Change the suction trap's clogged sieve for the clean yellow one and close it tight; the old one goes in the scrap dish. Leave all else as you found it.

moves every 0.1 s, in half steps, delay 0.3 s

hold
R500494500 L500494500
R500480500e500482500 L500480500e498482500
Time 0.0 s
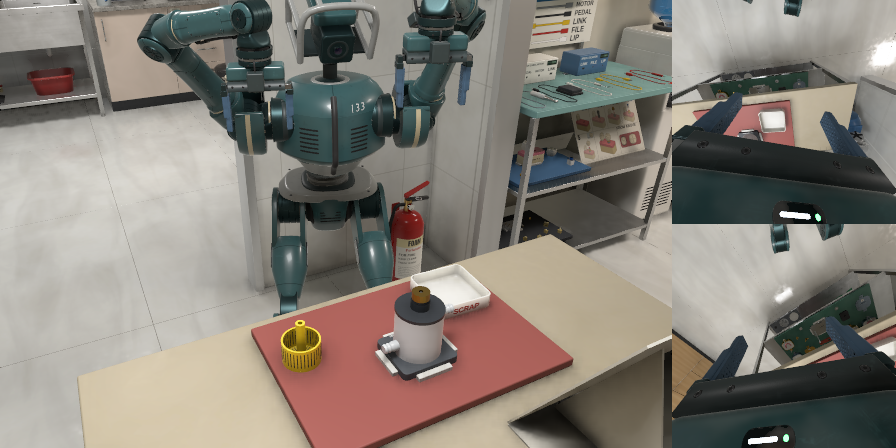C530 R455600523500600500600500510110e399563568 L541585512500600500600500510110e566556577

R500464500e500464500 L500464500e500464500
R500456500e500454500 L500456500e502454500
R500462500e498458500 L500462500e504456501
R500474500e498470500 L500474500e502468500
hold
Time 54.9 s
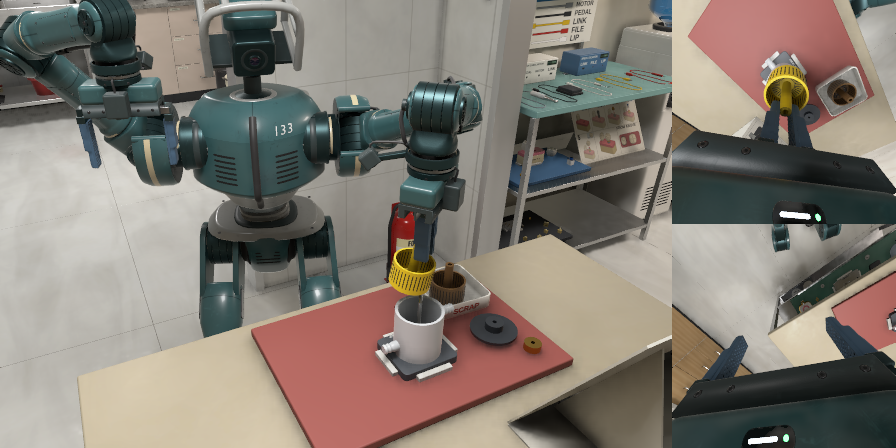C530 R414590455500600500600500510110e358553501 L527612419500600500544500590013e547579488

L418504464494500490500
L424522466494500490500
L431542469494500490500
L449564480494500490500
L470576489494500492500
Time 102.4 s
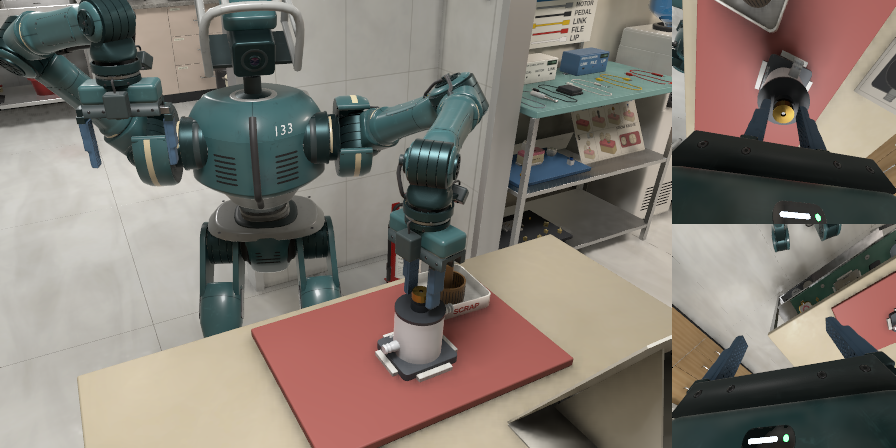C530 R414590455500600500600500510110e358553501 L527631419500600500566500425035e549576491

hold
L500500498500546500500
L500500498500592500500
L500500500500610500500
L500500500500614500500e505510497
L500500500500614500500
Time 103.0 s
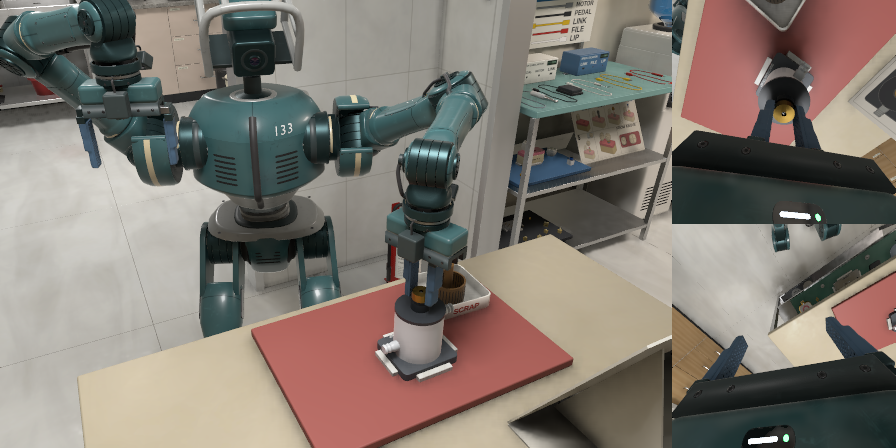C530 R414590455500600500600500510110e358553501 L527631420500600500565500424027e549576491

L500500500500612500500
L500500500500612500500
L500500500500612500500
L500500500500612500500
L500500500500612500500e502506499
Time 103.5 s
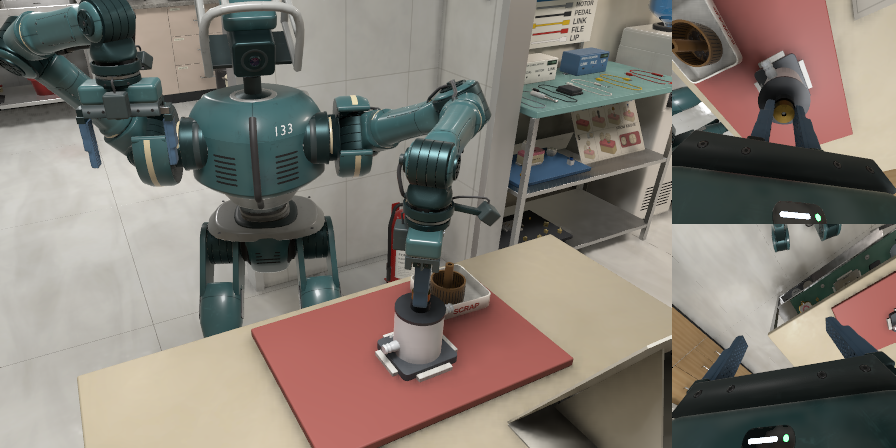C530 R414590455500600500600500510110e358553501 L527631420500600500469500405027e551580490

L500500500500612500500
L500500500500614500500
L502500500500612500500
L502500500500612500500
L502500500498612500500
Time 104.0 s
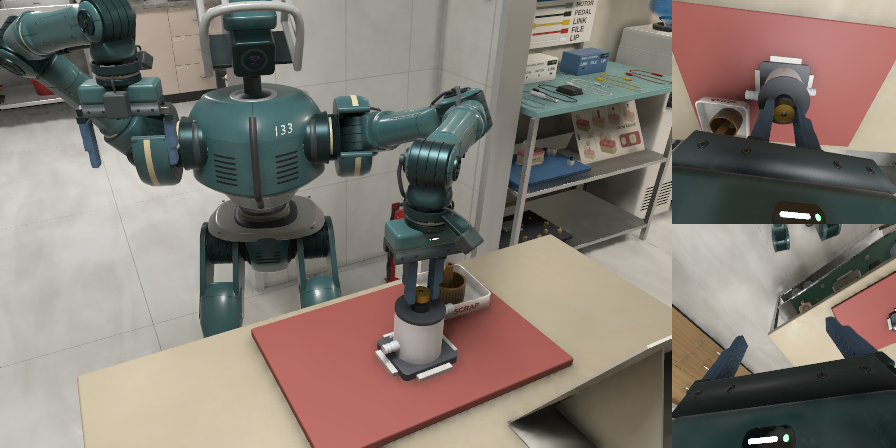C530 R414590455500600500600500510110e358553501 L527631419500600500402500479027e552583490

L502500500498612500500e502502499
L502500500500612500500
L502500500500610500500
L502500500500610500500
L502500500500612500500
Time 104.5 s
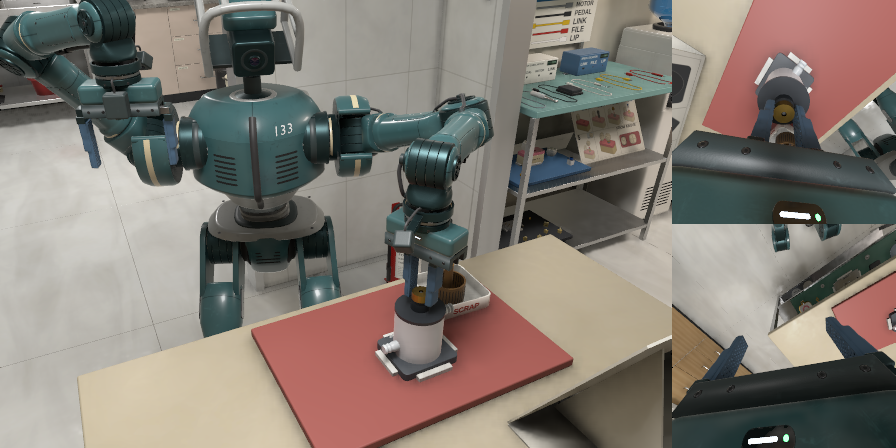C530 R414590455500600500600500509110e358553501 L527631419500600500433500574027e553585489

L502500500498612500500
L502500500498612500500
L502500500500612500500e500502500
L500500500500606500500
L500500502500568500500
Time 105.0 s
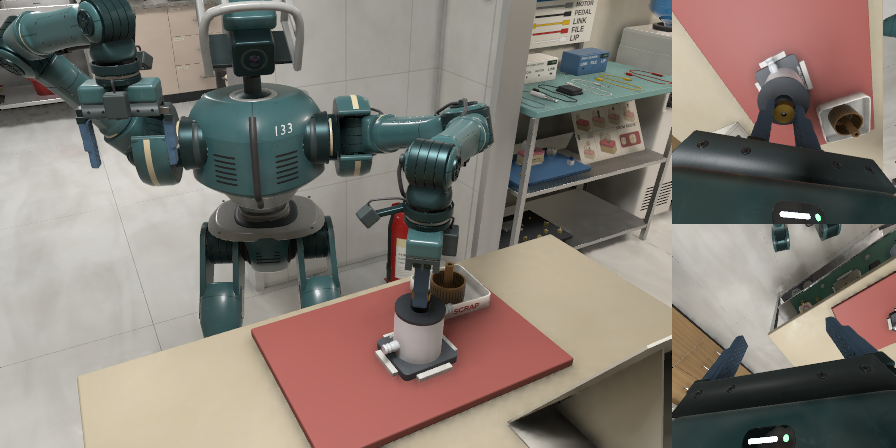C530 R414590455500600500600500510110e358553501 L527631420500600500530500596027e554588488

hold
hold
hold
L500500500500544500500
L500500500500580500500
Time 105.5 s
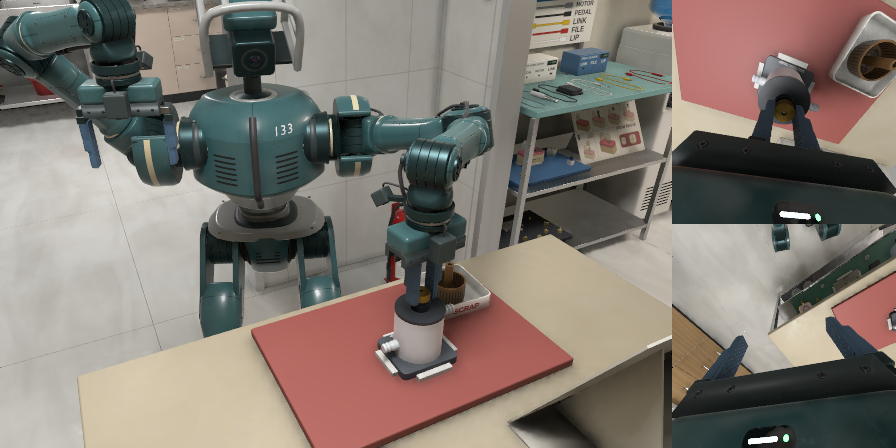C530 R414590455500600500600500510110e358553501 L527631419500600500584500554025e554589488

L500500500500564500500
hold
hold
hold
L500500502500504500516
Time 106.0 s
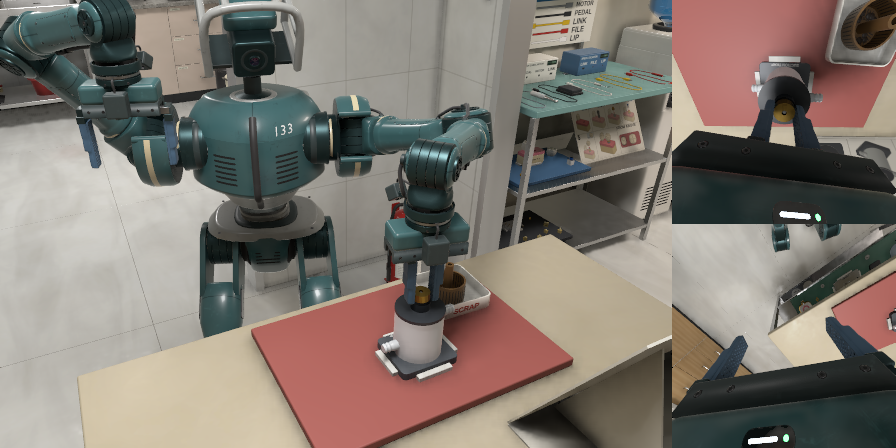C530 R414590455500600500600500510110e358553501 L527631419500600500598500520027e554590488

hold
L500500500
hold
hold
hold
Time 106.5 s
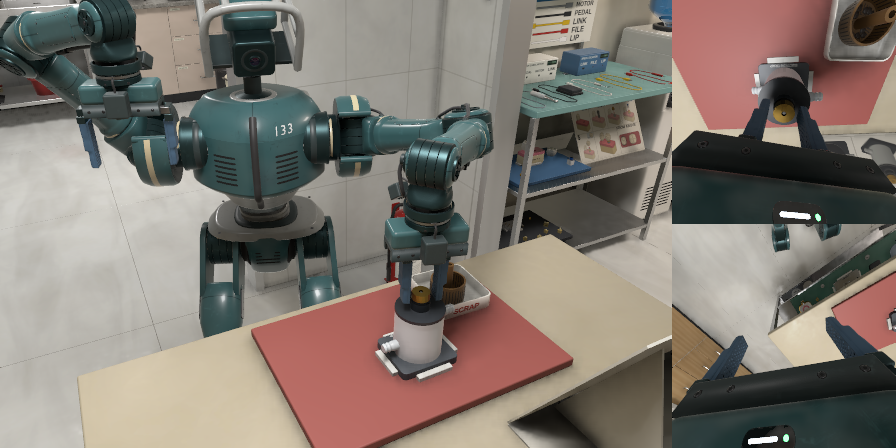C530 R414590455500600500600500510110e358553501 L527631420500600500598500517042e554590488

L500466500500500500540
L499432506500500500540
L488412526498500500540
L477416546500500500540
L472434559500500500540e512460529
L472458559500500498540e514458536
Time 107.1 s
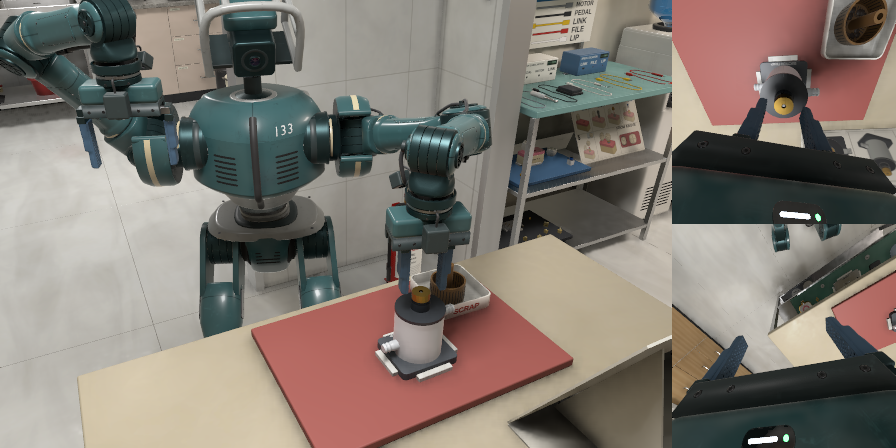C530 R414590455500600500600500510110e358553501 L527624420500600500598500517051e553587488

L483480539e509474525
Le502492509
hold
L500502500
hold
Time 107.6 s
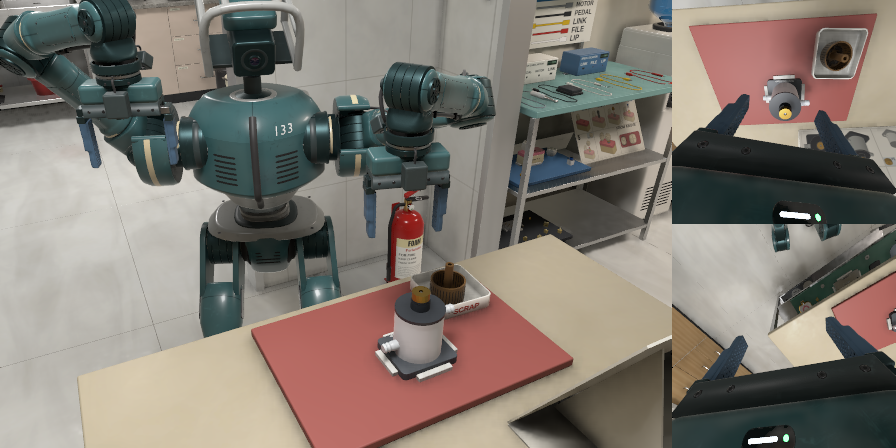C530 R414590455500600500600500509110e358553501 L521608433501600499599499517096e555578495

hold
hold
hold
hold
hold
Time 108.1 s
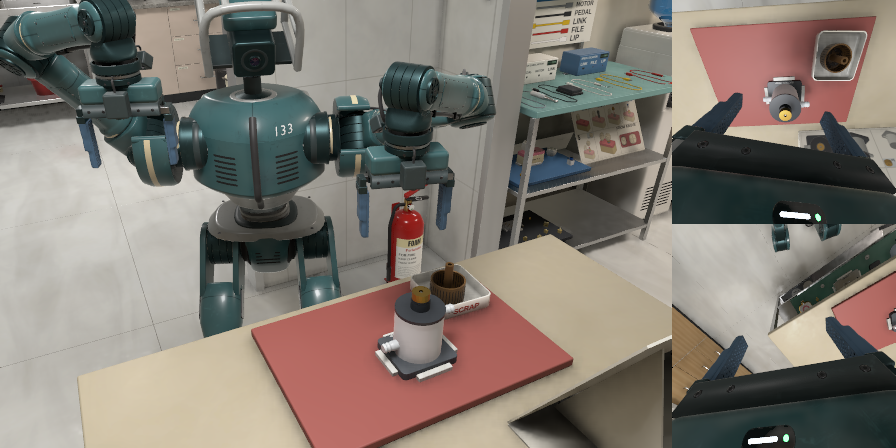C530 R414590455500600500600500510110e358553501 L520609433501600500598499517109e555578495

hold
hold
hold
hold
hold
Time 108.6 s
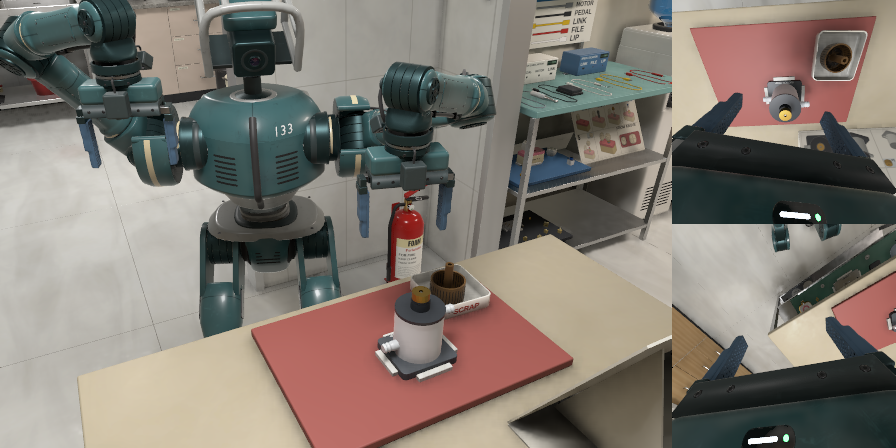C530 R414590455500600500600500510110e358553501 L520609433500600500598500517109e555578495

done
